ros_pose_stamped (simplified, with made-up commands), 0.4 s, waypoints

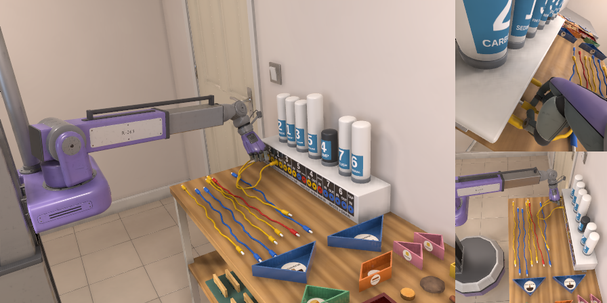R 784 113 32, 21 20 -96, -1 -98 -21, 0, tips 17 38 105, 19 58 103, 7 32 70, -8 29 65, -17 30 57. Base. Camera -2 -1341 767, 37 85 -38, 89 -44 -11
pose: {position: {x: 0.7839, y: 0.1133, z: 0.0318}, orientation: {x: -0.989, y: 0.019, z: -0.106, w: 0.105}}
gripper: {position: 0.0000}
thumb: {thumb_x: 0.0173, thumb_y: 0.0376, thumb_z: 0.1050}
index: {index_x: 0.0191, index_y: 0.0577, index_z: 0.1033}
middle: {middle_x: 0.0067, middle_y: 0.0321, middle_z: 0.0701}
ring: {ring_x: -0.0082, ring_y: 0.0290, ring_z: 0.0647}
little: {little_x: -0.0171, little_y: 0.0305, little_z: 0.0569}
base: {forward: 0.0000, left: 0.0000, turn_left: 0.000}

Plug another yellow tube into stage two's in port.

pose: {position: {x: 0.7915, y: 0.1133, z: 0.0330}, orientation: {x: -0.989, y: 0.026, z: -0.106, w: 0.103}}
gripper: {position: 0.0005}
thumb: {thumb_x: 0.0185, thumb_y: 0.0457, thumb_z: 0.1000}
index: {index_x: 0.0211, index_y: 0.0498, index_z: 0.0984}
middle: {middle_x: 0.0066, middle_y: 0.0319, middle_z: 0.0706}
ring: {ring_x: -0.0087, ring_y: 0.0293, ring_z: 0.0632}
little: {little_x: -0.0165, little_y: 0.0304, little_z: 0.0584}
base: {forward: -0.0001, left: 0.0000, turn_left: 0.000}
